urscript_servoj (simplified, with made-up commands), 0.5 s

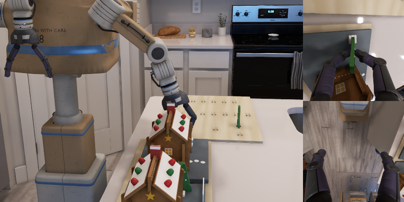R joints 126 -13 -105 79 -73 39 93, 347 7 290, 0 0 -100, 0 100 0, 126, tips 0 -74 146, 0 74 147. L joints 101 -6 130 119 31 -13 78, 271 524 72, 1 34 -94, -2 94 34, 2, tips 0 9 145, 0 -9 146. Torso joints 652. Base. Camera 1588 587 604, -94 -13 -30, -13 99 -2
right: servoj([2.2049, -0.2250, -1.8403, 1.3772, -1.2789, 0.6809, 1.6181])
right: rq_move(0)
right: set_thumb([0.000, -0.074, 0.146])
right: set_index([0.000, 0.074, 0.147])
left: servoj([1.7666, -0.1047, 2.2649, 2.0764, 0.5448, -0.2330, 1.3663])
left: rq_move(251)
left: set_thumb([0.000, 0.009, 0.145])
left: set_index([0.000, -0.009, 0.146])
set_torso([0.652])
set_base([0.000, 0.000, 0.0000])

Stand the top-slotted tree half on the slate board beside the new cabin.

right: servoj([2.2041, -0.2280, -1.8413, 1.3745, -1.2786, 0.6812, 1.6183])
left: servoj([1.7652, 0.0688, 2.1842, 1.9503, 0.7609, -0.1104, 1.2261])
left: rq_move(255)
left: set_thumb([0.000, 0.001, 0.142])
left: set_index([0.000, 0.002, 0.141])
